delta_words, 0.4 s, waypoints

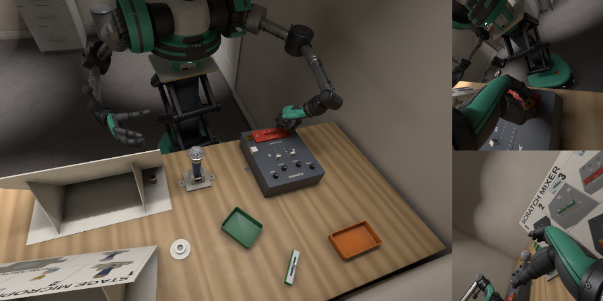R -222 531 551, 99 -16 2, 2 0 -100, 96, tips 15 -12 123, 21 106 124, 4 106 125, -13 107 122, -28 104 102. L 296 643 693, -1 100 -2, 85 0 -53, 20, tips 15 -28 124, 24 -63 126, 6 -63 126, -10 -40 66, -22 -39 60. Base. Camera 744, 6 76 65, 100 -8 0

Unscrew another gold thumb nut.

R right 0 L right 1 down 1 ccw 11 close 18t501483495i499509496m500509496r500500497l501500497 B500500500
